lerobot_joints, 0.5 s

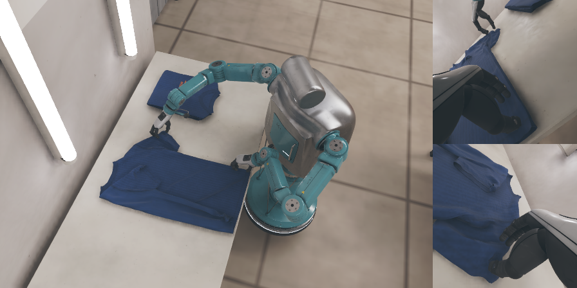R joints 55 55 -44 85 56 -57 16, 609 -381 44, 2 0 -100, 99 11 2, 41, tips 15 19 124, 21 75 126, 4 75 125. L joints 81 27 -99 133 31 -72 68, 353 -9 42, 1 -1 -100, -70 72 -1, 39, tips 15 -20 124, 21 -73 125, 4 -73 125. Torso joints 252. Base. Camera 1016 774 1726, -31 -47 -83, -87 49 4
{"right_j1.pos": 54.7, "right_j2.pos": 54.7, "right_j3.pos": -43.7, "right_j4.pos": 85.2, "right_j5.pos": 55.7, "right_j6.pos": -57.1, "right_j7.pos": 15.6, "right_grip.pos": 43, "right_thumb_x.pos": 14.9, "right_thumb_y.pos": 18.8, "right_thumb_z.pos": 124.4, "right_index_x.pos": 21.2, "right_index_y.pos": 75.0, "right_index_z.pos": 125.7, "right_middle_x.pos": 4.2, "right_middle_y.pos": 75.3, "right_middle_z.pos": 125.0, "left_j1.pos": 81.1, "left_j2.pos": 26.7, "left_j3.pos": -99.3, "left_j4.pos": 132.6, "left_j5.pos": 30.9, "left_j6.pos": -72.3, "left_j7.pos": 67.8, "left_grip.pos": 40, "left_thumb_x.pos": 15.2, "left_thumb_y.pos": -19.7, "left_thumb_z.pos": 124.3, "left_index_x.pos": 21.5, "left_index_y.pos": -73.4, "left_index_z.pos": 125.4, "left_middle_x.pos": 4.2, "left_middle_y.pos": -73.3, "left_middle_z.pos": 125.3, "t1.pos": 251.5, "forward.pos": 0.0, "left.pos": 0.0, "turn_left.pos": 0.0}

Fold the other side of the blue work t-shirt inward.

{"right_j1.pos": 53.3, "right_j2.pos": 54.2, "right_j3.pos": -44.0, "right_j4.pos": 84.0, "right_j5.pos": 55.1, "right_j6.pos": -54.8, "right_j7.pos": 15.4, "right_grip.pos": 43, "right_thumb_x.pos": 15.0, "right_thumb_y.pos": 18.6, "right_thumb_z.pos": 124.4, "right_index_x.pos": 21.1, "right_index_y.pos": 75.0, "right_index_z.pos": 125.7, "right_middle_x.pos": 4.2, "right_middle_y.pos": 75.3, "right_middle_z.pos": 124.9, "left_j1.pos": 79.9, "left_j2.pos": 26.7, "left_j3.pos": -101.0, "left_j4.pos": 131.4, "left_j5.pos": 28.5, "left_j6.pos": -70.6, "left_j7.pos": 67.7, "left_grip.pos": 40, "left_thumb_x.pos": 15.1, "left_thumb_y.pos": -19.8, "left_thumb_z.pos": 124.3, "left_index_x.pos": 21.5, "left_index_y.pos": -73.3, "left_index_z.pos": 125.4, "left_middle_x.pos": 4.2, "left_middle_y.pos": -73.2, "left_middle_z.pos": 125.3, "t1.pos": 250.3, "forward.pos": 0.0, "left.pos": 0.0, "turn_left.pos": 0.0}
